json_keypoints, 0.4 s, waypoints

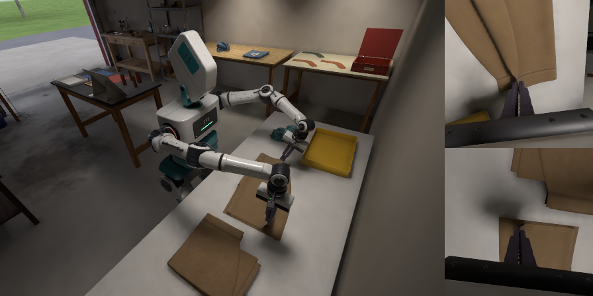R 622 -231 92, -6 0 -100, -100 -1 6, 3. L 518 201 58, -34 1 -94, -94 0 34, 4. Base. Camera 788 -756 872, -47 64 -61, 83 55 -5
{"right": {"points": [629.8, -230.7, 211.9, 633.8, -230.8, 91.4, 610.9, -231.0, 92.8]}, "left": {"points": [559.1, 199.8, 170.5, 507.1, 201.3, 61.7, 529.6, 201.4, 53.6]}, "base": [0.0, 0.0, 0.000]}

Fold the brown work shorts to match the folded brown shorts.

{"right": {"points": [641.6, -230.9, 162.1, 655.5, -230.8, 42.3, 632.5, -231.0, 41.9]}, "left": {"points": [564.7, 201.1, 149.6, 515.9, 202.4, 39.4, 538.6, 202.5, 31.9]}}
